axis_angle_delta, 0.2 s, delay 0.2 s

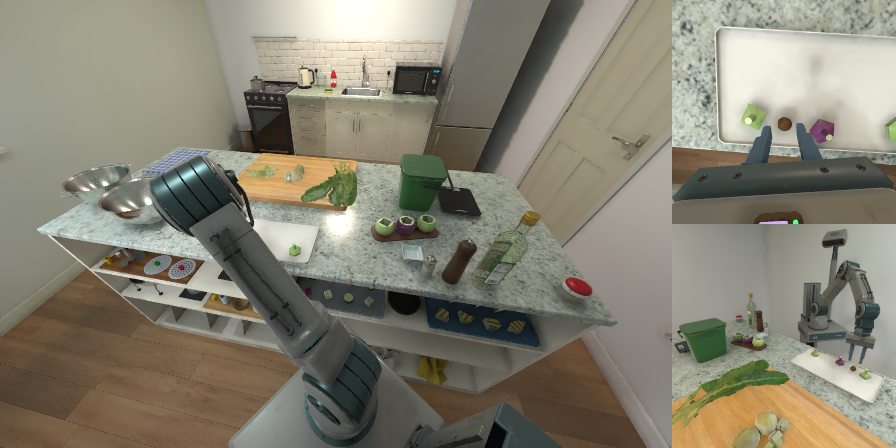R 654 -61 68, 12 -13 -99, -71 -70 1, 35. Base. Head -45 42. Camera -17 91 638, 53 -52 -67, -70 -71 0

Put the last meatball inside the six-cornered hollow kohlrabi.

position: 0.0 0.0 -1.1; rotation: 0.46 -0.80 0.38 0.1; gripper: 3.1
base: 0.0 0.0 0.0
